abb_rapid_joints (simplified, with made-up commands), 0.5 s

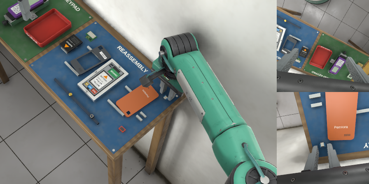R joints 86 44 -96 92 -93 82 -115, 631 -253 26, -1 1 -100, 28 96 0, 20. L joints 105 43 -89 109 104 -97 67, 532 175 233, 0 0 -100, 0 100 0, 110. Torso joints 552. Camera 122 -379 919, 46 19 -87, 48 -87 6
T_ROB_R: MoveAbsJ [86.5,44.1,-95.8,92.3,-92.6,81.7,-115.1], v10, fine, tool0;
T_ROB_R: g_MoveTo 20.3;
T_ROB_L: MoveAbsJ [105.1,42.6,-88.6,108.7,104.2,-97.3,67.2], v10, fine, tool0;
T_ROB_L: g_MoveTo 110.0;
Set_torso [552.5];

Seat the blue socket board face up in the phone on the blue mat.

T_ROB_R: MoveAbsJ [85.8,43.8,-96.8,92.0,-93.6,80.3,-114.6], v30, fine, tool0;
